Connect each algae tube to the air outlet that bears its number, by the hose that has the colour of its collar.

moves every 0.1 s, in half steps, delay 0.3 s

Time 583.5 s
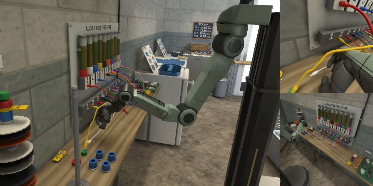C519 R457636513470592474460513591018t522530629i523582630m508552589r487549580e568613518

R512508502482496488500
R506504501489498492500
hold
hold
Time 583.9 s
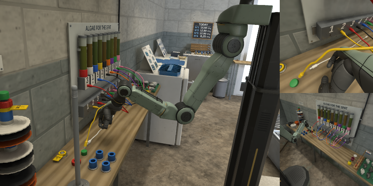C519 R460638513481589458461533586018t522530629i523582630m508552589r487549580e566612522

hold
hold
hold
hold
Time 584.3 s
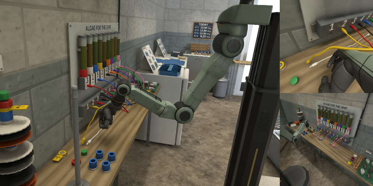C519 R461638513483588457461534585018t522530629i523582630m508552589r487549580e565612522

hold
R521490498502500502500
R542480496504500503500
R550478494506500501500
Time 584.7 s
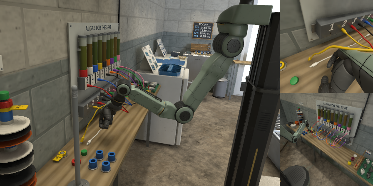C519 R461638513483588457461534585018t522530629i523582630m508552589r487549580e565612522

R551482492504500501500
R545502489
R537520489498500498500
R529528490495500497500
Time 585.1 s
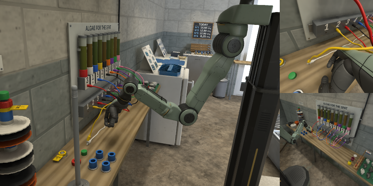C519 R469634512481589459461531587018t522530629i523582630m508552589r487549580e571614522

R520530492495500497500
R511522496
R502508498498500500500
R500500498
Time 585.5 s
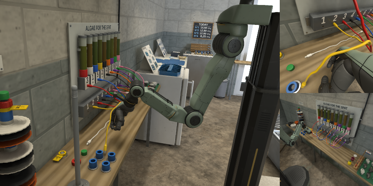C519 R477639510482589457461533586018t522530629i523582630m508552589r487549580e579618522

hold
hold
hold
hold
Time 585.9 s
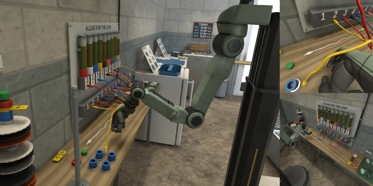C519 R478640509482588457461534586018t522530629i523582630m508552589r487549580e580618522

hold
hold
hold
hold
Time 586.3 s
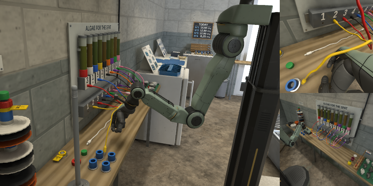C519 R478640509482588457461534586018t522530629i523582630m508552589r487549580e580618522

hold
hold
hold
hold
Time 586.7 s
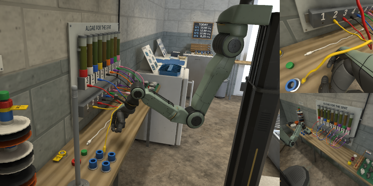C519 R478640509482588457461534586018t522530629i523582630m508552589r487549580e580618522

hold
hold
R497498505500508500500
R492498509500518500500
R490498508500522500500
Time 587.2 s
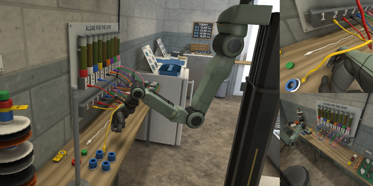C519 R478640509482588457461534586018t522530629i523582630m508552589r487549580e580618522

R492498509500522500500
R492496511500522500500
R492496511500524500500
R490498508500524500500
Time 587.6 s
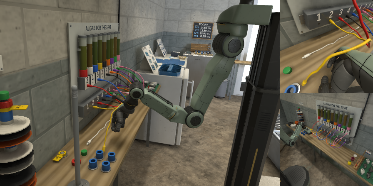C519 R476640511478588459471534589018t522530629i523582630m508552589r487549580e579617522

R490496508500522500500
R490496510500522500500
R492498511500522498500
R492498509500520500500
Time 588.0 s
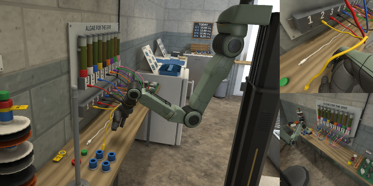C519 R474639513470588464489534593018t522530629i523582630m508552589r487549580e575616520

R492498507500518500500
hold
R498498502500504500500
hold
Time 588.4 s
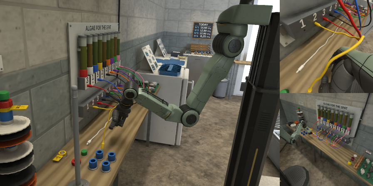C519 R472639515464588469504534594018t522530629i523582630m508552589r487549580e571614519

hold
hold
hold
hold
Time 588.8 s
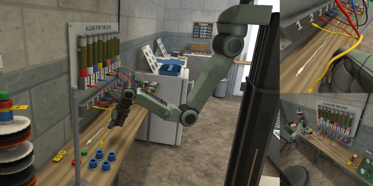C519 R471639516463588471508534594018t522530629i523582630m508552589r487549580e571614519

hold
hold
R483502513
R466508526
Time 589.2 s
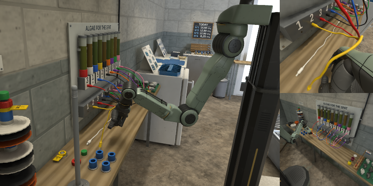C519 R471639516463588471508534594018t522530629i523582630m508552589r487549580e571614519

R464520525498498500500
R476532517
R492542507498498502500
R507546495496496501500
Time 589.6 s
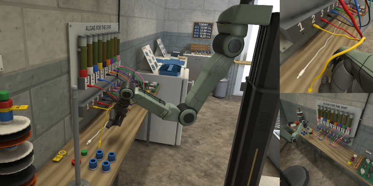C519 R467639518464588471507534594018t522530629i523582630m508552589r487549580e568613520

R518540481494492501500
R527530471492488500500
R533514460492484500500
R536500454492484500500
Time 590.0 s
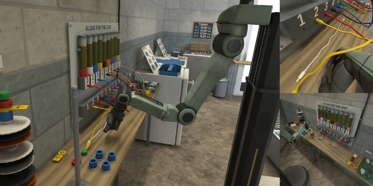C519 R465648520464588468505536593018t522530629i523582630m508552589r487549580e569614521

R536492452492482498500
R535490452492482498500
R527486450492480500500
R521480447494478501500
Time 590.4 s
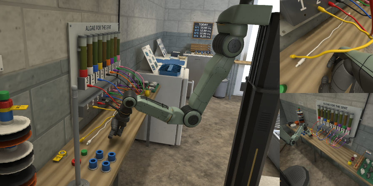C519 R472652511468585459495542591018t522530629i523582630m508552589r487549580e577617521

R513474448496478501500
R507470448498478502500
R502470451498478502500
R501474457498482502500
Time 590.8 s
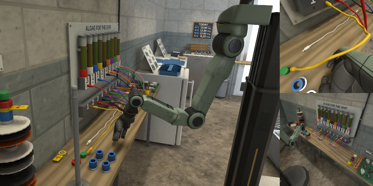C519 R479648498476583450480546586018t522530629i523582630m508552589r487549580e581618520

R501484476498488502500
hold
R500500500
hold
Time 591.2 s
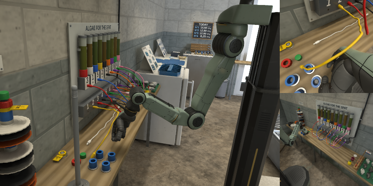C519 R480642489482582446468547582018t522530629i523582630m508552589r487549580e579617518

hold
hold
hold
R517502506502498500500
